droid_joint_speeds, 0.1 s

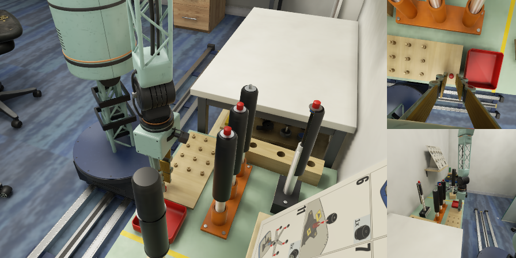R joints 93 71 116 1 -7 -43, -7 -614 58, 0 0 -100, -78 -62 0, 29. Torso joints 218. Base. Camera -213 -1197 799, 36 67 -65, 88 -48 0

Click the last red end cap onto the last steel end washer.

[0.01, 0.09, -0.06, 0.00, -0.03, -0.01, 0.83, 0.000, 0.000, 0.000, 0.00]
